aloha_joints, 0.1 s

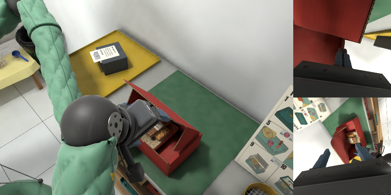R joints 5 96 34 125 97 -86 -39, 565 -492 292, 61 6 -79, -78 23 -58, 80. L joints 115 -7 -103 108 44 -105 121, 650 -305 130, 96 9 -26, -11 99 -5, 2. Torso joints 453. Base. Camera 374 -704 750, 42 48 -77, 75 -66 -1
[2.015, -0.126, -1.794, 1.877, 0.761, -1.835, 2.113, 0.02, 0.089, 1.678, 0.593, 2.182, 1.700, -1.496, -0.680, 0.73, 0.453, 0.000, 0.000, 0.000]

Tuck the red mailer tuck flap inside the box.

[2.013, -0.125, -1.792, 1.877, 0.765, -1.834, 2.113, 0.00, 0.019, 1.781, 0.638, 2.127, 1.787, -1.517, -0.884, 0.73, 0.453, 0.000, 0.000, 0.000]
